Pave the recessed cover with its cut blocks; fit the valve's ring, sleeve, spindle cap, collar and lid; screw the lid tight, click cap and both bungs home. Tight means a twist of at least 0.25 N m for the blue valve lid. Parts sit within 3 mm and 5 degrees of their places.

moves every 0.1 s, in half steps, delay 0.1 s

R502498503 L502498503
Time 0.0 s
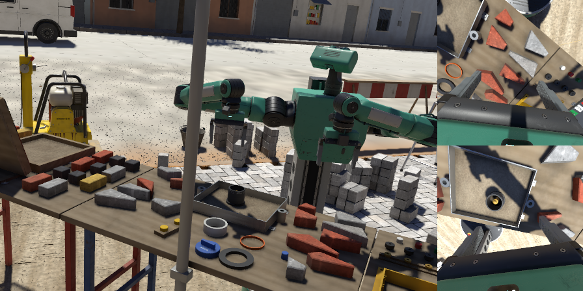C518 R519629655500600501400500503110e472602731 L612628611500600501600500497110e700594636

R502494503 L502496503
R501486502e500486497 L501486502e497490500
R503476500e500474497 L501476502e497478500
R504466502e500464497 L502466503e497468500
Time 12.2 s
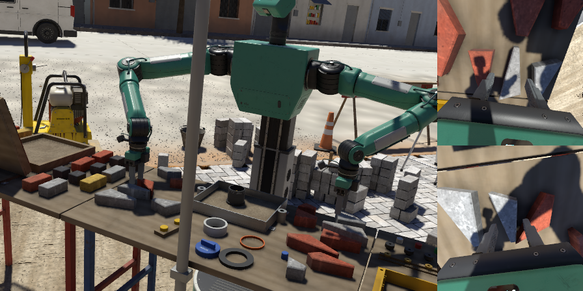C518 R434675652500600499538501592050e409580734 L624669605500600500548500588061e699570638

L530544500500492500500
L511522502
L501504502
hold
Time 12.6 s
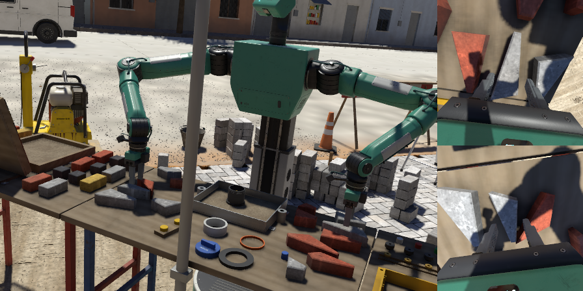C518 R434675652500600500538500592050e409580733 L630677605500600501543500590061e701570640

hold
hold
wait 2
R497500502 L498496504
hold
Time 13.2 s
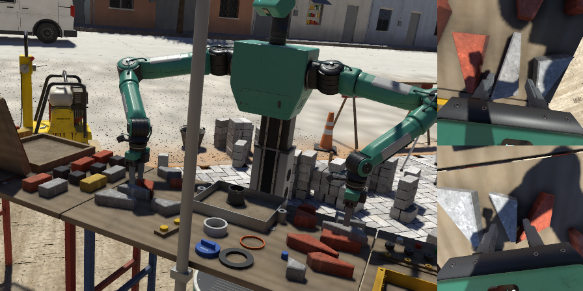C518 R434675652500600500538501593050e409580734 L630677605500600501543500590061e701570640

hold
hold
R501498502 L500516500
L502532499
L502534499e485510481
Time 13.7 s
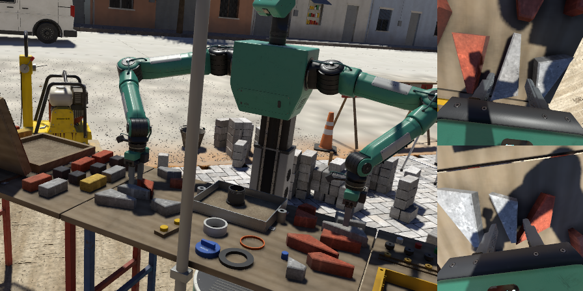C518 R433675652500600499538501592050e409580734 L630678605500600500543500590061e700571639

L501528502
L498512501
L500502503499500498474
hold
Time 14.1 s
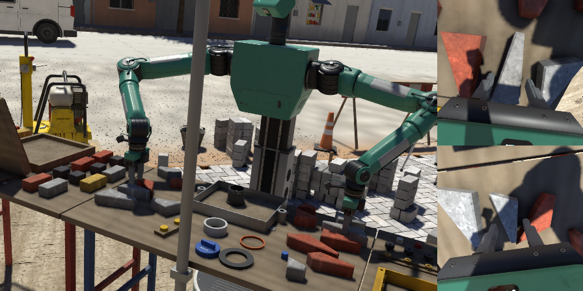C518 R434675652500600500538500592050e409580734 L630684604500600501543500590061e698573636

hold
hold
L500494503
L500474503
L500446503
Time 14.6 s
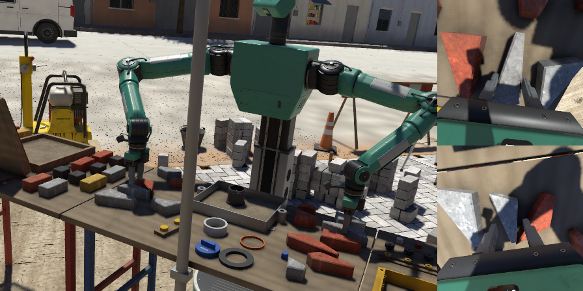C518 R434675652500600500538500592050e409580734 L630684605500600500543500590046e698573636

L500424503
L494414505
L468428511498502501500
L440452520500506500500
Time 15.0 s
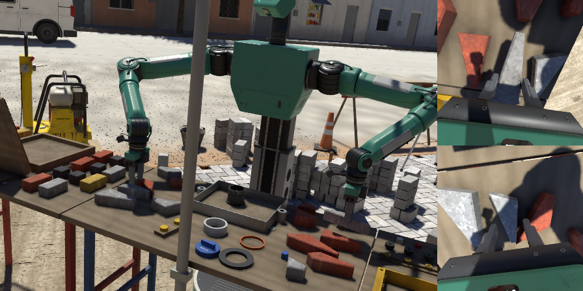C518 R434675652500600500538501592050e409580734 L630670605500600500543500590046e702568642

L409472526500512500500
L385482534500518500500e439530426
L376490539500520500500e424536417
L376494542500522500500e411540417
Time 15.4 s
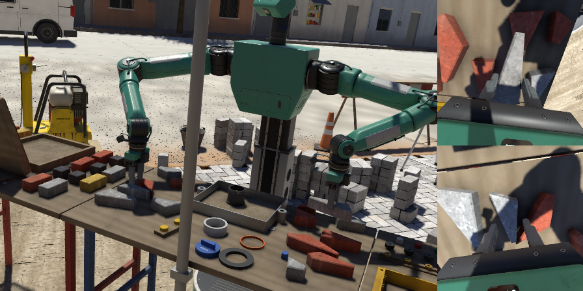C518 R434675652500600500538500592050e409580734 L611663610500600500551500586046e695572632

L377496543498522501500e402542421
L380494541498522501500e394540427
L377496540501522502500e380538431
L376498539501522502500e373534438
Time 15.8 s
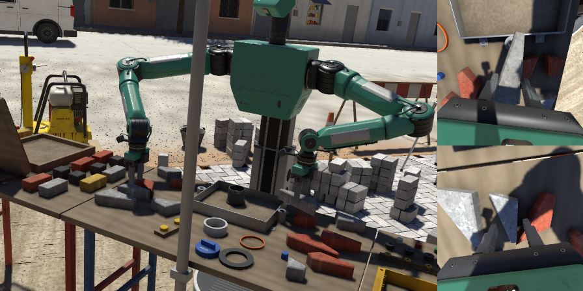C518 R434675652500600500538500592050e409580734 L584663619500600500565500576046e674581615

L382506537500520500500e372536451
L397512533498516501500e385534467
L425520527498510501500
L462524516500504500500
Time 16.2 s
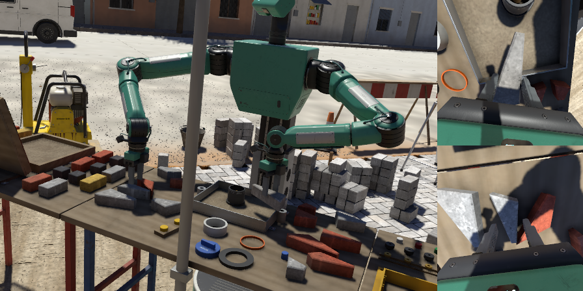C518 R433676652500600500538500592050e409580734 L558665626500600500575500566046e647589604

L486514508
hold
L503496500
L503496500
